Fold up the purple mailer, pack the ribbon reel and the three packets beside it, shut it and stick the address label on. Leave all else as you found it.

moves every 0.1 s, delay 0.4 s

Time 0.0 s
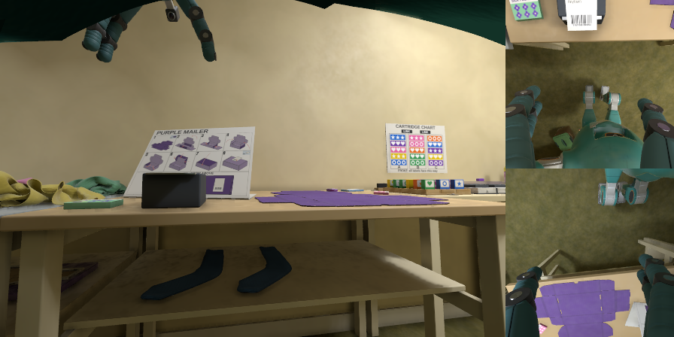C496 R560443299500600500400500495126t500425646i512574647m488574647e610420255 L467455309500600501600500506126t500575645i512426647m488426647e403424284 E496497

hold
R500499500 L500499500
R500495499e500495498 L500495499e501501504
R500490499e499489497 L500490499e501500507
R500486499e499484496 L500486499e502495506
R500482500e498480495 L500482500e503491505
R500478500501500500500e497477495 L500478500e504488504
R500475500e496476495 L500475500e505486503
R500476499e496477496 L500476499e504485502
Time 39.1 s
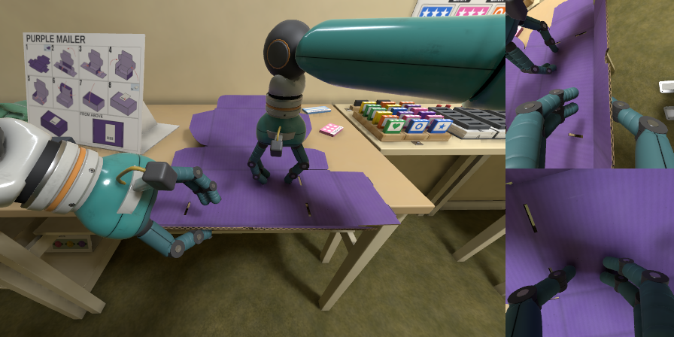C538 R514566326500600501401500517033t500473644i512525645m488521645e571503279 L483554295557575533498542409033t500528647i512477647m488477647e380496255 E500538

Rt500499501i500501501 L494521527493500503500t500492497
L496523521497500504500e516506511
Rt500498501m500505501 L495525517
L495524513502499504500t500485497
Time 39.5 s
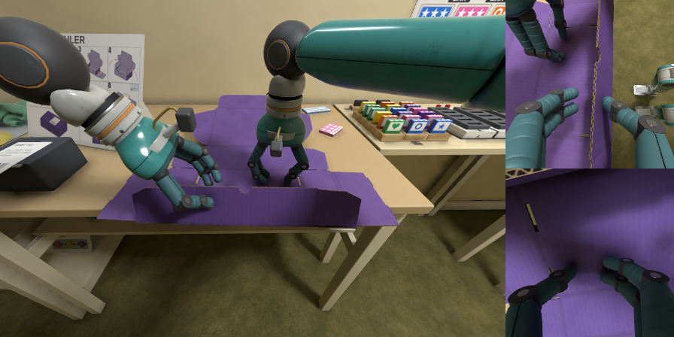C538 R514566326500600501401500517033t500474644i512526645m488521645e571503279 L483554307555583513499516401031t500525646i512477647m488477647e387488267 E500538

R500517497 Lt500482497
R500518497t500499501m500503501 Lt500480497
Rt500502501i500498501m500501501 L494521509t500478497
R501517498t500504501i500497501m500500501 L494521509t500477497
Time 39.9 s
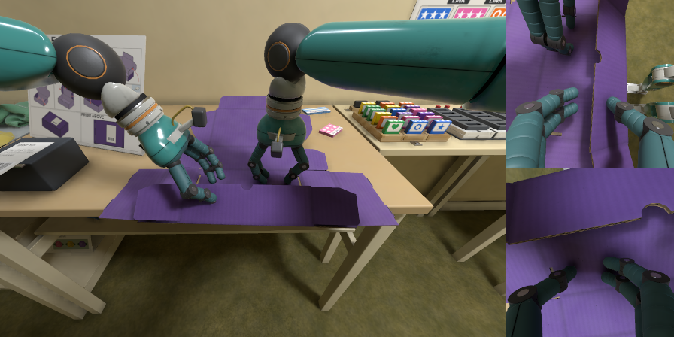C538 R514567327500600502401500517034t500474644i512526645m488523645e571503279 L483559315553585502499504400038t500532645i512477647m488477647e394489272 E500538

Rt500505501i500496501m500499501 Lt500476497
L494517509t500493500i500505500m500505500
Rt500503501i500497501m500500501 L491504508508500502500t500499500
R501516497t500502501i500498501m500501501 L487487505509503502500t500501500i500505500m500505500
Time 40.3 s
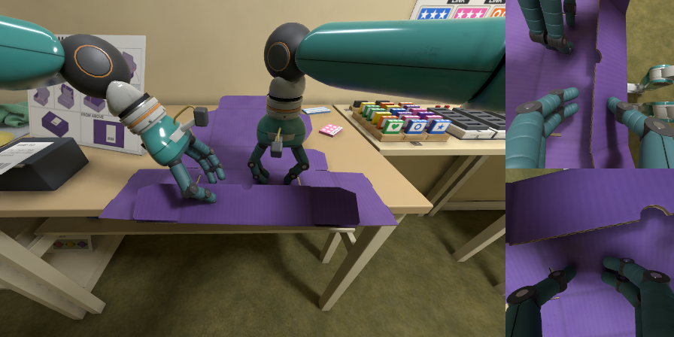C538 R514567327500600502401500517034t500473643i512526645m488523645e571503279 L483559315552585500499501400038t500532645i512477647m488477647e395489273 E500538

Rt500501501i500499501m500502501 L481469496511509501500t500500499i500505500m500505500
R501515497t500500501i500500501m500503501 L479460487514515499500i500505500m500505500
Rt500499501i500501501m500504501 L477469482515519498500i500505500m500505500
L476482481515521498500i500506500m500505500
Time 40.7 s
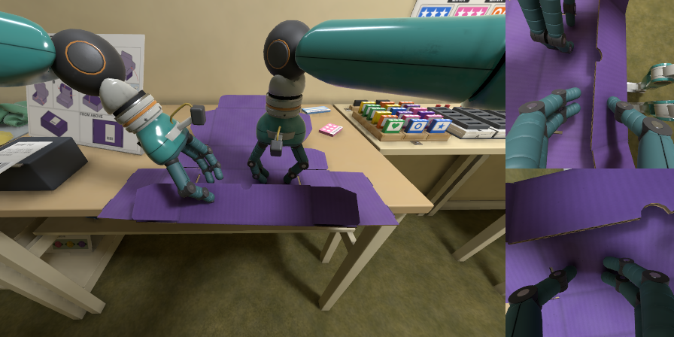C538 R514566326500600501401500517033t500474644i512526645m488523645e571503279 L481557315551586502498504400035t500533646i512481647m488481647e393488272 E500538

R501516498 L477492482515522498500i500506500m500505500
Rm500504501 L478498482515522498500i500506500m500505500
R501517497t500499501i500502501 L478502481514522498500i500506500m500505500
Rm500505501 L480504482514523498500i500506500m500505500e484493476
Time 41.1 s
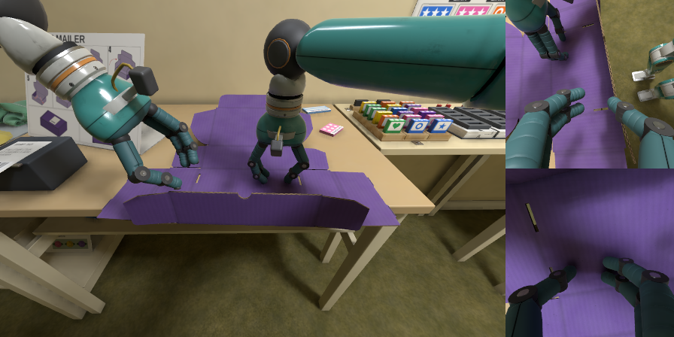C538 R514566326500600501401500517033t500473644i512525645m488523645e572503279 L472542308554584507475524406029t500533645i512486647m488486647e381479264 E500538

Rt500498501 L482509482514523498500i500502500m500503500e487495478
R501518497 L484513482514522498500t500490498i500506497m500506497
L487516481515522498500t500496500i500501500m500503500
Rt500500501i500501501m500503501 L490520481515522498500t500496500
